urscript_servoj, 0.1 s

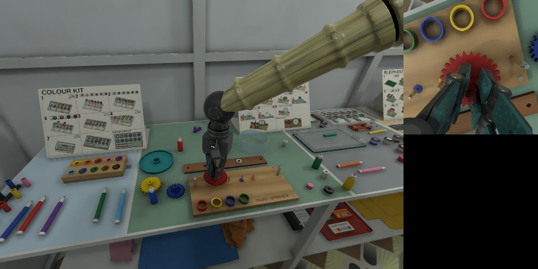R joints 154 31 31 129 -50 -54 93, 547 -157 882, 0 1 -100, 62 79 0, 13. Torso joints 435. Base. Camera 137 -19 1304, 82 -18 -54, -21 -98 0
servoj([2.6893, 0.5368, 0.5361, 2.2466, -0.8682, -0.9340, 1.6272])
rq_move(225)
set_torso([0.435])
set_base([0.000, 0.000, 0.0000])

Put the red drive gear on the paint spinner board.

servoj([2.6846, 0.5321, 0.5337, 2.2487, -0.8720, -0.9252, 1.6307])
rq_move(255)
set_base([0.000, 0.000, 0.0004])
